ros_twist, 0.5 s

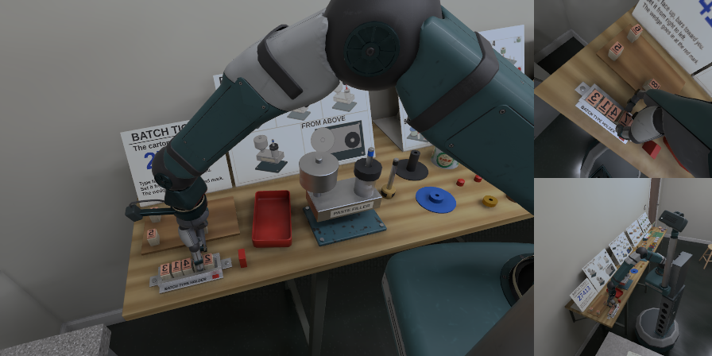R 191 536 37, -58 -15 -80, 77 19 -60, 0, tips 15 50 121, 24 81 100, 5 41 64. Camera -148 335 576, 75 10 -66, 6 -100 -7

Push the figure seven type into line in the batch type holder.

twist: {linear: {x: -0.005, y: 0.000, z: -0.009}, angular: {x: 0.00, y: 0.00, z: 0.00}}
gripper: {position: 0.000}
thumb: {thumb_x: 0.000, thumb_y: 0.000, thumb_z: 0.000}
index: {index_x: 0.000, index_y: 0.000, index_z: 0.000}
middle: {middle_x: 0.000, middle_y: 0.000, middle_z: 0.000}
